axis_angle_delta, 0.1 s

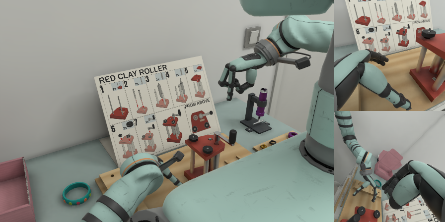R 367 -202 316, 3 34 -94, 33 88 33, 0, tips 18 37 67, 15 39 104, 5 37 62. L 436 -80 88, 0 -67 -74, -100 -1 0, 81, tips 13 14 102, 18 -92 103, 3 -93 104. Base. Camera -91 240 614, 76 -45 -48, -51 -86 0

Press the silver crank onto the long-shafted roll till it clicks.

right position: 0.0 0.0 0.0; thumb: -0.1 0.0 0.0; index: 0.0 0.1 0.1; middle: 0.0 0.0 0.0
left position: 0.0 0.9 0.2; rotation: -0.17 0.96 0.21 0.2; thumb: -0.1 0.1 0.0; index: 0.0 -0.1 -0.1; middle: 0.0 0.0 0.0
base: 0.0 0.0 0.0
